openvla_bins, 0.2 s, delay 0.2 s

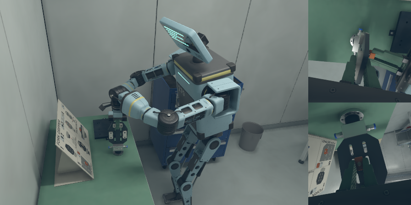R -214 162 1440, 9 80 -59, 99 -1 14, 15. L -205 131 1370, -8 86 50, -14 -51 85, 16. Camera 1008, 6 -86 -51

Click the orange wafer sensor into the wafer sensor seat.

129 131 122 128 128 128 0 128 128 128 128 128 128 0
